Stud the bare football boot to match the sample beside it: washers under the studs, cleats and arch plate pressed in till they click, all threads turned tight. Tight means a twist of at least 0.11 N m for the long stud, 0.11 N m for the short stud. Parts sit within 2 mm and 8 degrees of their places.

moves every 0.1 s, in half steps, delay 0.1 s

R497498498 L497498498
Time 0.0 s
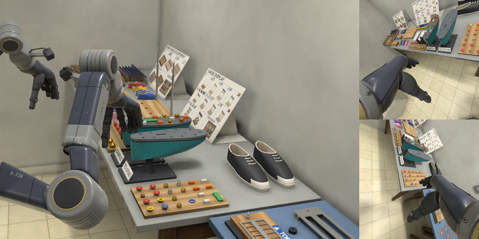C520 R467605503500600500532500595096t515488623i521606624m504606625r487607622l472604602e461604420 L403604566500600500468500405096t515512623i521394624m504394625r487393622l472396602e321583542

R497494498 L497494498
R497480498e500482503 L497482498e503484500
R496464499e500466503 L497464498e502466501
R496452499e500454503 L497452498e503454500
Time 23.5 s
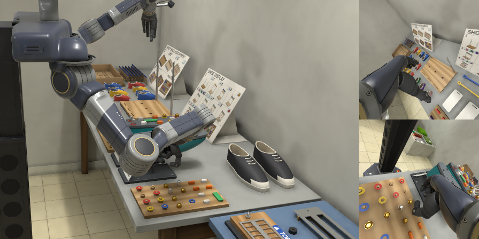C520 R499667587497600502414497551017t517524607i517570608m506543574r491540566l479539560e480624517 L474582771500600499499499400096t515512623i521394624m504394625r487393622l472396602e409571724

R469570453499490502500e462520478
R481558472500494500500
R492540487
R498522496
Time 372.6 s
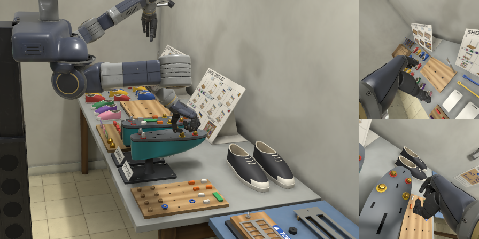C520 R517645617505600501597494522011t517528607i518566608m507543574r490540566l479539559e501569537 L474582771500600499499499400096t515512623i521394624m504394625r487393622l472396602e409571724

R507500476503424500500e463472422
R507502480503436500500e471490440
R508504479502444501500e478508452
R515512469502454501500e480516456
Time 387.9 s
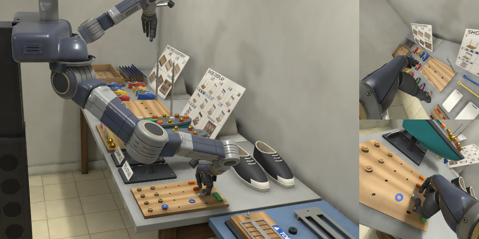C520 R533684580498600506466494594008t518530606i518563608m506544574r490540566l478539559e486612513 L474582771500600499499499400096t515512623i521394624m504394625r487393622l472396602e409571724

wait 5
R496508502
R497518505
R497520505
R497516500
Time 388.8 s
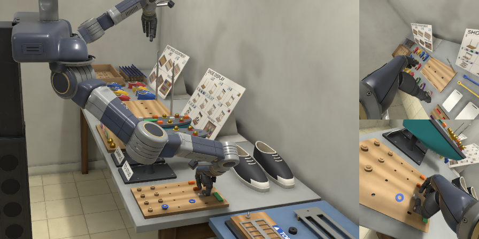C520 R533686581498600506466494594008t518530606i518563608m506544574r490540566l478539559e486613514 L474582771500600499499499400096t515512623i521394624m504394625r487393622l472396602e409571724

R498516499
R498514499
hold
hold
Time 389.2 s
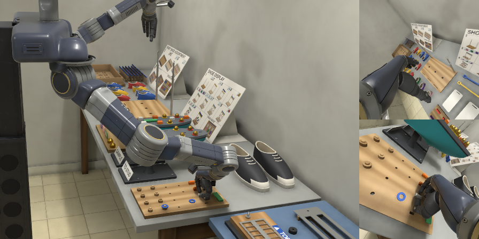C520 R533690581498600506466494594008t518530606i518563608m506544574r490540566l478539559e486615516 L474582771500600499499499400096t515512623i521394624m504394625r487393622l472396602e409571724

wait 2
Rt500504500i500496500
Rt500505500i500495500
Ri501495500
R498500499
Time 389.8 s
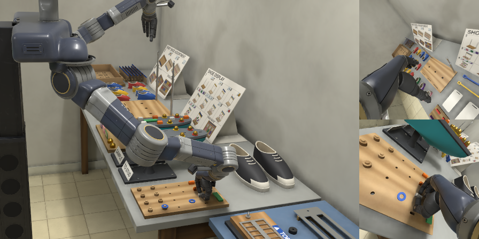C520 R533690581498600506466494594004t518533607i518560608m507544574r490540566l478539559e486615516 L474582771500600499499499400096t515512623i521394624m504394625r487393622l472396602e409571724

Ri500498500
Rt500499499i500497499
Rt501506495i502491495m500500498r500500498l501501498
Rt502513492i503486491m500500497r500500497
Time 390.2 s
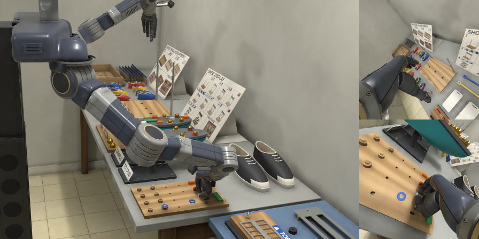C520 R533690581498600506466494594001t518535607i518558608m507544574r490540566l478539559e486615516 L474582771500600499499499400096t515512623i521394624m504394625r487393622l472396602e409571724

Ri502489493m500500497l501501497
Rt501512494i501489494m500500497r500500497
Rt501510495i502490495m500500497r500500497l501500498
Rt501508496i501491496m500500497l500500498
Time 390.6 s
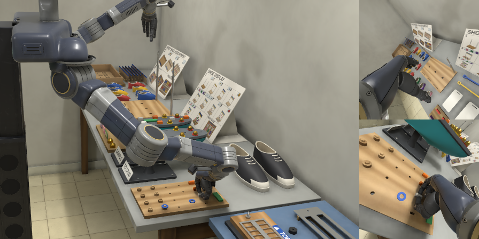C520 R533690581498600506466494594000t518535605i520556607m507544570r490540563l479540556e486615516 L474582771500600499499499400096t515512623i521394624m504394625r487393622l472396602e409571724

Rt500507497i498493496m500500497r500500497l500500498
R497496498t500504498i497495497m500500497l500500498
R497486498t500503499i498496498m500500497r500501497l500501498
R497476500t501502499i500497499m500500497l500501498e502486494
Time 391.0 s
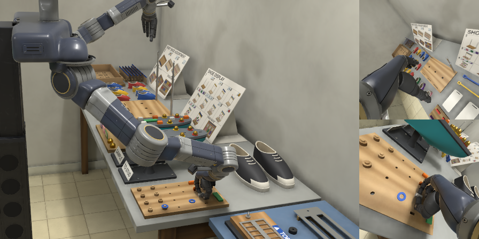C520 R533690581498600506466494594000t517535606i519556608m507544567r490540560l479540554e486615516 L474582771500600499499499400096t515512623i521394624m504394625r487393622l472396602e409571724

R491468506t501502499i500498499m500501499e501482488
R481460513t501501499i500499499m500500501r500501500l500500501e500478483
R467446526m500500503r500500502
R454430536m500499504r500500503l501499503
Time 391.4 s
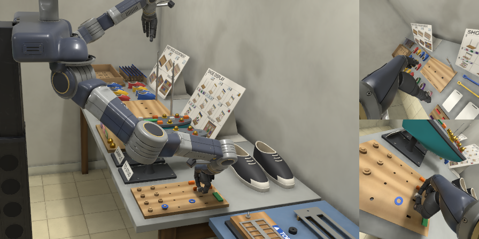C520 R531684583498600505466494594001t518535606i519556608m507544565r490541558l478541552e486612512 L474583771500600499499499400096t515512623i521394624m504394625r487393622l472396602e409571724

R447422540
R445420542502500501500t500503499i501497499m500500501e503464482
R446418545i501496498m500501499r500500499l500501499e508458489
R444420544t500504499m500501498r500501498l500501498e511458495
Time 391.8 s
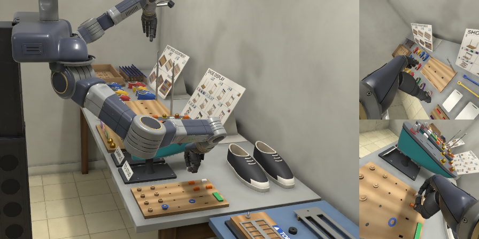C520 R520668592498600506466494594000t518535606i519556608m507543568r490541561l479540555e485605507 L474582771500600499499499400096t515512623i521394624m504394625r487393622l472396602e409571724

R443422545m500501498e511460498
R439426547t500503499m500500498r500501498e514464505
R432440554e518468513
R427458561i500497499e522472521
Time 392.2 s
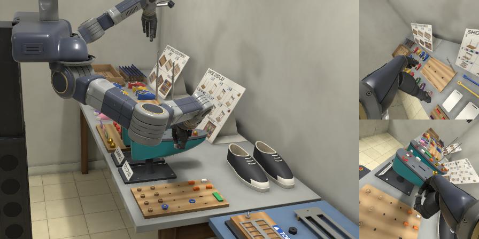C520 R508651602498600506466494594000t518535606i519556608m507545566r490542559l479541553e487596506 L474582771500600499499499400096t515512623i521394624m504394625r487393622l472396602e409571724

R424478561m500500501e525480530
R429494558r500500501e526486536
R445500542t500502499l500500501
R463500528m500500501r500499501
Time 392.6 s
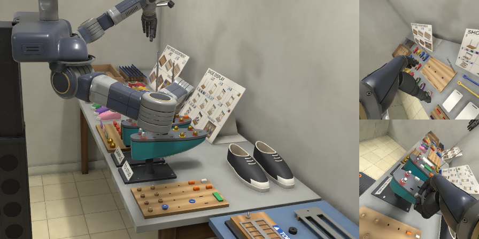C520 R492645615498600506466494594000t518535606i519556608m507544566r490542558l479541553e493590513 L474583771500600499499499400096t515512623i521394624m504394625r487393622l472396602e409571724

R482500512503500500500t500501500i500498499m500500502r500499502l500499501
Rl501499501
Rm500500502l501499502
Rm500500502r500500502
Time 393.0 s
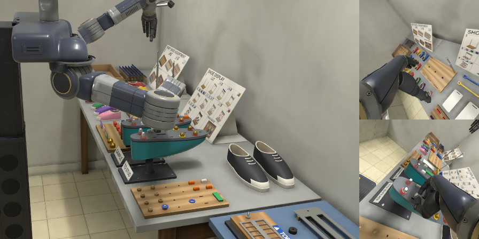C520 R488645619498600506466493594001t518534607i519556608m507544568r490541560l479540554e494590515 L474582771500600499499499400096t515512623i521394624m504394625r487393622l472396602e409571724

R498498499
Rm500500502l500500501
hold
Rl500500501
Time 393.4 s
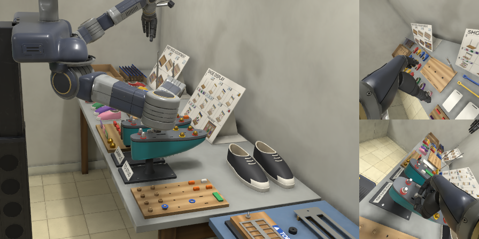C520 R488645619498600507466493594001t518534607i519556608m507544570r490541562l479540556e494590515 L474582771500600499499499400096t515512623i521394624m504394625r487393622l472396602e409571724

Rr500499501
hold
R498508499496502502500
R498518499495504504500
R498520499495502504500
R497518498
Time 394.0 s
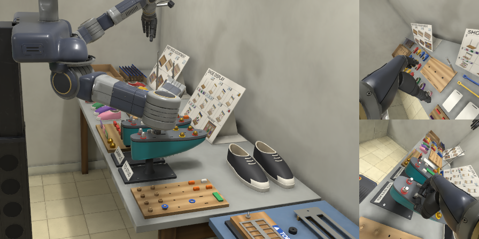C520 R488648619496600504467495594001t518534607i519556608m507544570r491540563l479540557e495590516 L474583771500600499499499400096t515512623i521394624m504394625r487393622l472396602e409571724

R498516496
R500512497500502500500
R500508497
hold
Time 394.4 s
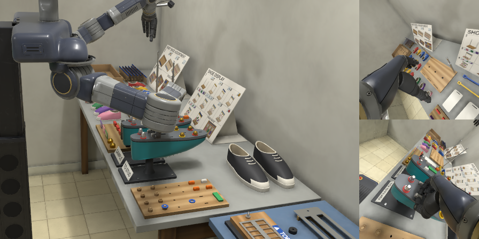C520 R488651619495600503468495595001t518534607i519556608m507544570r491540563l479540557e495592517 L474582771500600499499499400096t515512623i521394624m504394625r487393622l472396602e409571724

hold
hold
R498500499t501504498m500500501
R498502499t501509495i501493496m499500500r499501499l500500499
R498504499t502515492i503488493m500500498r499501498l500500498
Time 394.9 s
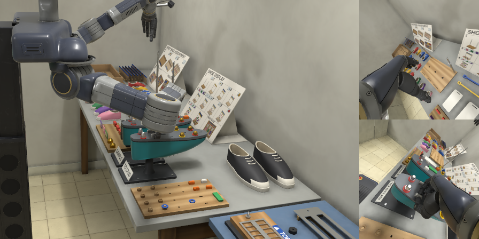C520 R488652619495600503468496595000t518534606i519556608m507544571r490540563l479540557e495592517 L474582771500600499499499400096t515512623i521394624m504394625r487393622l472396602e409571724

R498506499t502517490i503484490m500500497r500500497e502498504
R497510498m500500497r500500497l501501498
R497512498m500500497l501501498
R497516498m500500497r500501497l501501498
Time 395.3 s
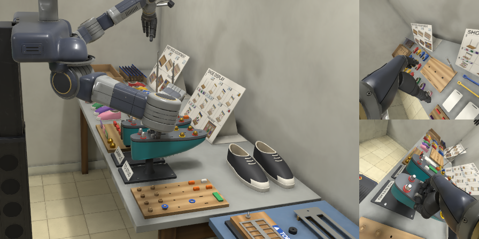C520 R488652619495600504468495595000t518535606i519556608m506544568r490541560l479540554e495592517 L474582771500600499499499400096t515512623i521394624m504394625r487393622l472396602e409571724

R497518498m500500497l500500498
hold
Rm500501498r500501498l500501498
R497510498
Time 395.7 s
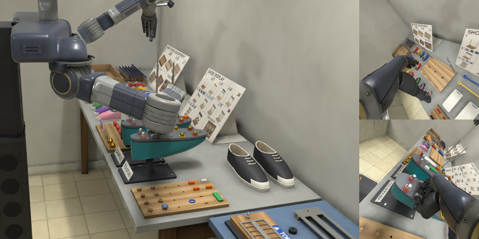C520 R488652619496600504468495595000t518535605i520556607m506544564r490542558l479541552e495593517 L474582771500600500499500400096t515512623i521394624m504394625r487393622l472396602e409571724

R497506498
R497500498
R497496498
R497494498
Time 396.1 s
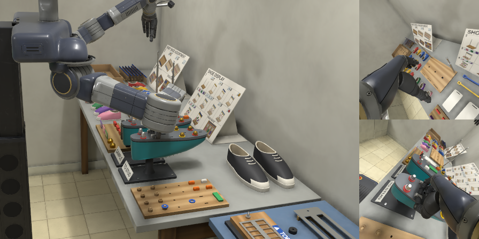C520 R488652619495600503468495595000t518535606i520555608m506545563r490542556l479542551e495592517 L474583771499600499499499400096t515512623i521394624m504394625r487393622l472396602e409571724

R497492498
hold
Ri503484488m500500499r499501499
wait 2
Rt502513492i503487491
Rt501505498i501495498
Rt500499500i500501500
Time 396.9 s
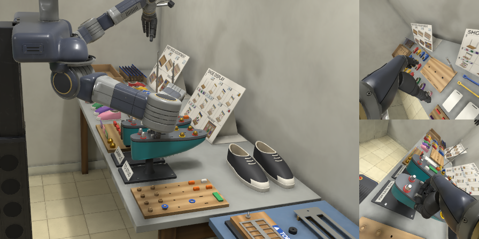C520 R488652619495600503468495595000t517535607i519555609m507545562r490543556l478542551e495592517 L474582771500600499499499400096t515512623i521394624m504394625r487393622l472396602e409571724

Rt500498500i500502500
Rt500497499i500504499
Rt500496500i500505500
Rt500495500i499507500m500499505r500498504l500498504
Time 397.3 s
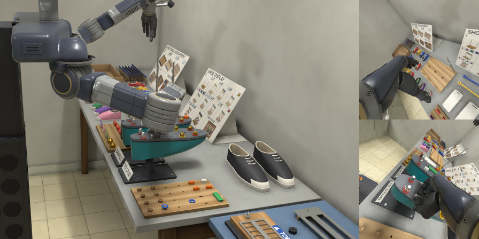C520 R487651619495600503468495595004t517532607i519558608m507545562r490543556l478542551e495592517 L474582771500600499499499400096t515512623i521394624m504394625r487393622l472396602e409571724

Rt500499500i499505500m500498507r500499504l500499503
Ri499503499m500498508r500498507l501498506
Rm500500506l501499504
Rm500501505r500500504l500500503
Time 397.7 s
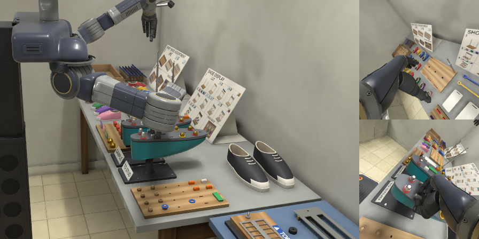C520 R488651619495600503468496595008t517530607i518564608m507543570r490541561l479540556e495592517 L474583771500600499499499400096t515512623i521394624m504394625r487393622l472396602e409571724

Rr500500502l500500502
R500496497r500500502l500500502
R500482497
R505468493r500500502
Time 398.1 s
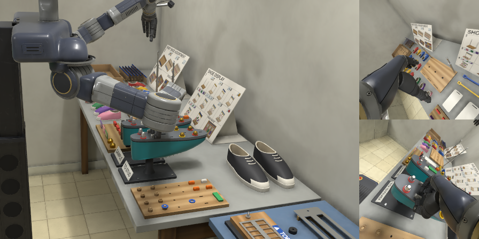C520 R488650619495600503468496595009t517530607i518564608m507544574r490541565l478539559e495591517 L474583771500600499499499400096t515512623i521394624m504394625r487393622l472396602e409571724

R524468480e495484487
R547480465e487496476
R570492450501498498500e483510473
R583506442e481522474
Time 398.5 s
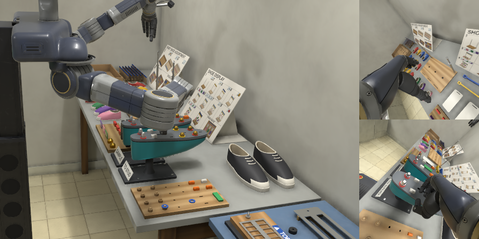C520 R495645614496600503468495595009t517530607i518564608m507544574r490541566l478539559e493589514 L474582771500600499499499400096t515512623i521394624m504394625r487393622l472396602e409571724

R583528442501498498500e484528481
R576550446e487534491
R565568453501500498500e490542500
R558580460e493544507
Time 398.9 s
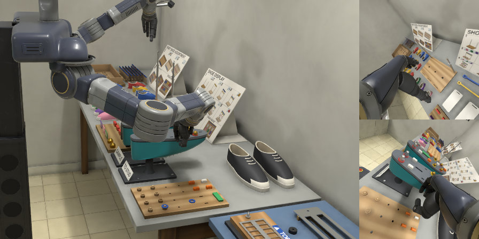C520 R513653602496600504467495594009t517530607i518564608m507544574r490541566l478539559e490595509 L474582771500600499498499400096t515512623i521394624m504394625r487393622l472396602e409571724

R552586461501498498500e495546514
R551586463e498544520
R547586465501500496500e498542523
R537580472e502540528
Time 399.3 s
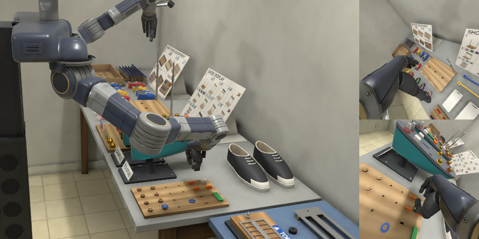C520 R525672594497600506466494594009t517530607i518564608m507544574r490541566l478539559e488605512 L474582771500600499499499400096t515512623i521394624m504394625r487393622l472396602e409571724

R522562483e501528523
R507542493
R500522497
R498506499500500500500
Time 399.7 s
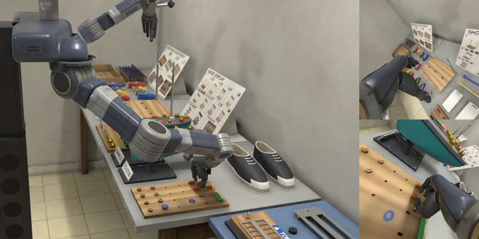C520 R529684591498600506466494594009t517530607i518564608m507544574r490541566l478539559e488612516 L474582771500600499499499400096t515512623i521394624m504394625r487393622l472396602e409571724

hold
hold
hold
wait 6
R497508500
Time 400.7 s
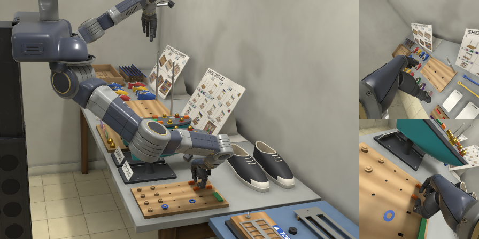C520 R529684592498600506466494594009t517530607i518564608m507544574r490541566l478539559e488612516 L474582771500600499499499400096t515512623i521394624m504394625r487393622l472396602e409571724

R496518502
R495520504
R496516502
R500514500
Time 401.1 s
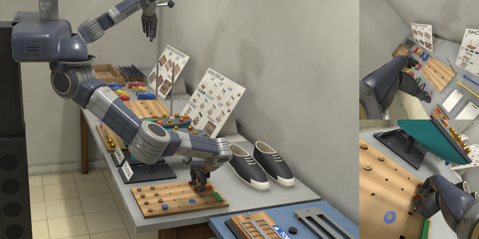C520 R528688592498600506466494594009t517530607i518564608m507544574r490541566l478539559e487614518 L474582771500600499499499400096t515512623i521394624m504394625r487393622l472396602e409571724

R498512499
R498508499
hold
hold
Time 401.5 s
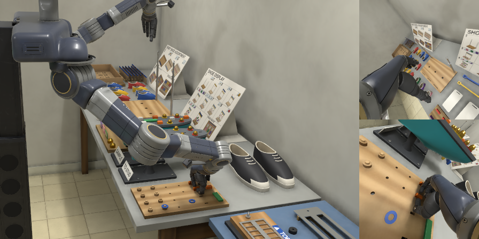C520 R529690592498600506466494594009t517530607i518564608m507544574r490541566l478539559e487616519 L474582771500600499499499400096t515512623i521394624m504394625r487393622l472396602e409571724

hold
Rt500505500i501495500
hold
Ri501495500
Ri500496500
hold
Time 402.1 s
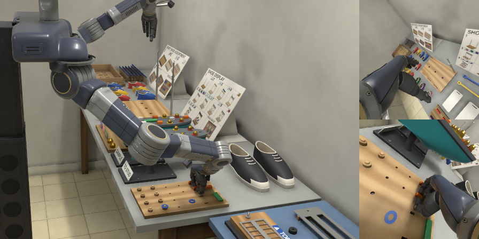C520 R529690592498600506466494594002t517535607i519560608m507544574r490541566l478539559e487616519 L474582771500600499499499400096t515512623i521394624m504394625r487393622l472396602e409571724

Rt500499499i500497499
Rt501506495i502492495m500500498r500500497l501500498
Rt502513492i503487491m500500497
Rt502512493i502489493m500500497r500500497l501500497
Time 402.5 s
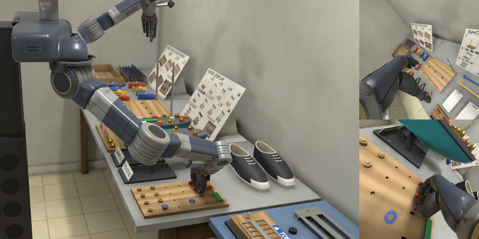C520 R529690592498600506466494594000t517535606i519556607m507544573r490541566l478539559e487616519 L474582771500600499499499400096t515512623i521394624m504394625r487393622l472396602e409571724

Rt501512494i502488494m500500497r500500497
Rt501510495i501489495m500500497l501500498
R497498498t501509496i499491496m500500497r500500497l500500498
Rt501507497i500493496m500500497r500500497l500500498
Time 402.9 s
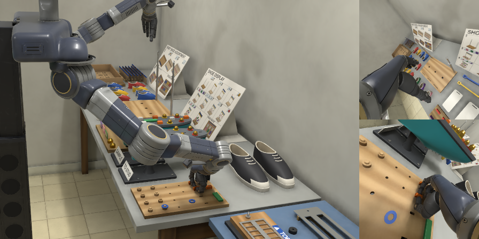C520 R529690592498600506466494594000t517535606i520556608m507544569r490540562l479540556e487616519 L474582771500600499499499400096t515512623i521394624m504394625r487393622l472396602e409571724

R498492499t501504498i500495497m500500497l500500498
R498482499t501503499i500497498m500500497r500501497l500501498
R497472500t501502499i500498499
R494464505t500501499i500499499r500502499e504480491
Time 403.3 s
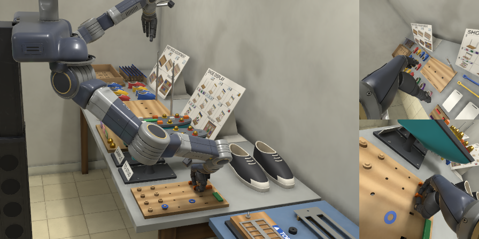C520 R529689592498600505466494594000t517535606i519556608m507544566r490541559l479540553e487615518 L474582771500600499499499400096t515512623i521394624m504394625r487393622l472396602e409571724

R489448512m500500502r500501501l500500501e508472489
R483430520m500500503r500500502l500500502e509466487
R479416527r500499502e511460488
R476406530t501503499i501497499r500500501e513456492
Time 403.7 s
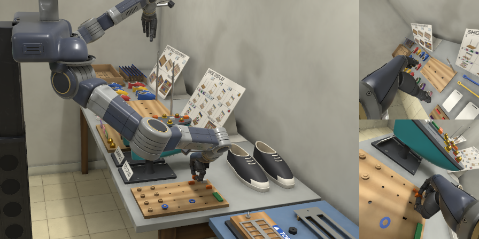C520 R527678595498600506466494594001t517535606i519556608m507544566r490542559l478540553e488609515 L474582771500600499499499400096t515512623i521394624m504394625r487393622l472396602e409571724

R475404531i501496498m500500499r500501499l501500499e513454495
R475404531m500501498r500501498e514452498
R472408539t500504498m500500497l500501498e517454507
R465416549t500504499m500500498r500500498e520456517
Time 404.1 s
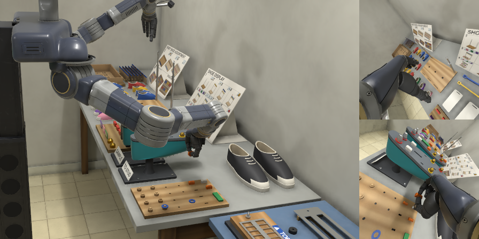C520 R522657602498600505466494594000t518535606i519556608m507544566r490542559l479540554e491599513 L474582771500600499499499400096t515512623i521394624m504394625r487393622l472396602e409571724

R457436560e521464525
R449462572e523476536
R445482581t500503499i500497499e526488550
R444492585t501503499m500500501r500500501e525490555
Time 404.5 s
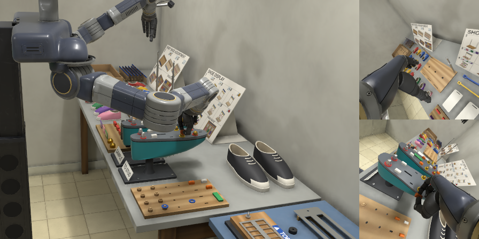C520 R513643615498600505466494594000t518535606i519556608m507544564r490542557l478541552e496591518 L474582771500600499499499400096t515512623i521394624m504394625r487393622l472396602e409571724

R443498583l501499501e525490562
R447500578t501502499m500500502e522488562
R458506559i500498499r500500502l501499502
R475514531t500501499m500500502
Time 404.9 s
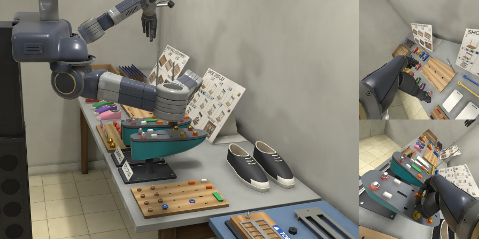C520 R501643634498600505466494594000t518535606i519556608m507544565r490542558l479541553e501588531 L474583771500600499499499400096t515512623i521394624m504394625r487393622l472396602e409571724

R487518511m500500502r500499502l500500502
Rm500500502r500499502
Rm500500502
R500498497
